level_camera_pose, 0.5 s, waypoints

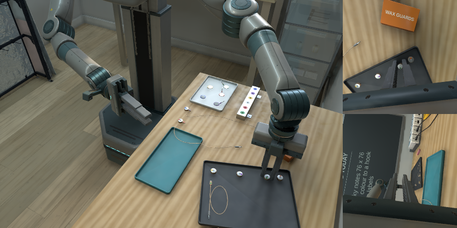R -77 577 615, 66 0 -75, 0 100 0, 16. L 283 702 508, 2 100 -3, 89 -3 -45, 15. Camera 721, 0 67 74, 100 0 0
R481644404566500425500600500016 L571675377502600497589497455015

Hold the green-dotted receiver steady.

L551654379499600497555498416000
